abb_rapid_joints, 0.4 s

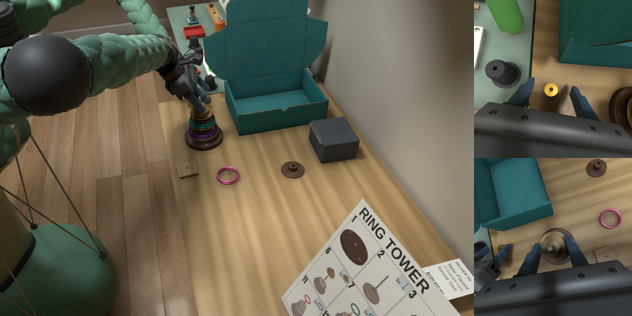R joints 111 3 -111 108 -108 63 94, 659 262 138, 47 17 -87, 33 -94 0, 48. L joints 91 84 -109 133 -139 65 -102, 619 463 35, 57 15 -81, 26 -97 0, 70. Torso joints 554. Base. Camera 963 -679 816, -15 72 -68, 98 18 -2
T_ROB_R: MoveAbsJ [110.6,3.1,-111.1,108.2,-108.5,63.2,93.6], vmax, fine, tool0;
T_ROB_R: g_MoveTo 48.2;
T_ROB_L: MoveAbsJ [90.6,84.4,-108.9,133.4,-139.3,65.0,-102.2], vmax, fine, tool0;
T_ROB_L: g_MoveTo 70.0;
Set_torso [553.8];
Set_base [0.0,0.0,0.0];

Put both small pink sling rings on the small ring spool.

T_ROB_R: MoveAbsJ [114.2,5.7,-109.2,112.9,-105.6,64.9,94.0], vmax, fine, tool0;
Set_base [-0.1,0.0,0.0];
